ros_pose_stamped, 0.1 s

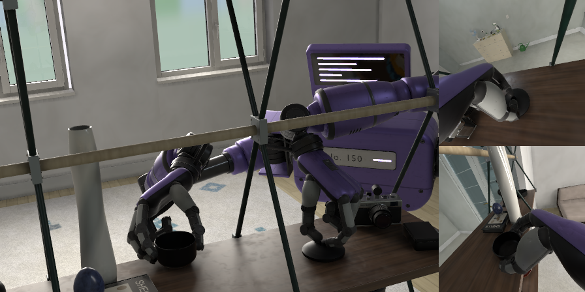R 968 -310 36, 54 54 -64, 70 -71 0, 97, tips 26 18 218, 41 141 219, 11 141 219, -17 70 108, -37 70 98. L 814 49 25, 18 -6 -98, -32 -95 0, 2, tips 30 -61 195, 32 -101 197, 11 -79 110, -18 -74 98, -39 -73 89. Camera 2159 404 742, -86 -41 -30, -41 91 -6
right_pose: {position: {x: 0.9681, y: -0.3104, z: 0.0358}, orientation: {x: -0.838, y: -0.346, z: -0.391, w: 0.161}}
right_gripper: {position: 0.0969}
right_thumb: {thumb_x: 0.0260, thumb_y: 0.0180, thumb_z: 0.2176}
right_index: {index_x: 0.0412, index_y: 0.1413, index_z: 0.2194}
right_middle: {middle_x: 0.0111, middle_y: 0.1409, middle_z: 0.2190}
right_ring: {ring_x: -0.0169, ring_y: 0.0704, ring_z: 0.1084}
right_little: {little_x: -0.0370, little_y: 0.0700, little_z: 0.0976}
left_pose: {position: {x: 0.8140, y: 0.0491, z: 0.0253}, orientation: {x: 0.982, y: -0.164, z: 0.097, w: 0.015}}
left_gripper: {position: 0.0022}
left_thumb: {thumb_x: 0.0298, thumb_y: -0.0613, thumb_z: 0.1951}
left_index: {index_x: 0.0317, index_y: -0.1009, index_z: 0.1972}
left_middle: {middle_x: 0.0114, middle_y: -0.0785, middle_z: 0.1096}
left_ring: {ring_x: -0.0176, ring_y: -0.0739, ring_z: 0.0984}
left_little: {little_x: -0.0387, little_y: -0.0733, little_z: 0.0891}

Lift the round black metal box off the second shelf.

right_pose: {position: {x: 0.9693, y: -0.3098, z: 0.0348}, orientation: {x: -0.838, y: -0.346, z: -0.390, w: 0.160}}
right_gripper: {position: 0.0819}
right_thumb: {thumb_x: 0.0272, thumb_y: 0.0360, thumb_z: 0.2166}
right_index: {index_x: 0.0404, index_y: 0.1310, index_z: 0.2191}
right_middle: {middle_x: 0.0111, middle_y: 0.1317, middle_z: 0.2178}
right_ring: {ring_x: -0.0174, ring_y: 0.0715, ring_z: 0.1034}
right_little: {little_x: -0.0366, little_y: 0.0710, little_z: 0.0936}
left_pose: {position: {x: 0.8161, y: 0.0505, z: 0.0225}, orientation: {x: 0.982, y: -0.163, z: 0.096, w: 0.016}}
left_gripper: {position: 0.0000}
left_thumb: {thumb_x: 0.0307, thumb_y: -0.0703, thumb_z: 0.1921}
left_index: {index_x: 0.0332, index_y: -0.0916, index_z: 0.1933}
left_middle: {middle_x: 0.0115, middle_y: -0.0787, middle_z: 0.1091}
left_ring: {ring_x: -0.0182, ring_y: -0.0752, ring_z: 0.0981}
left_little: {little_x: -0.0377, little_y: -0.0731, little_z: 0.0891}
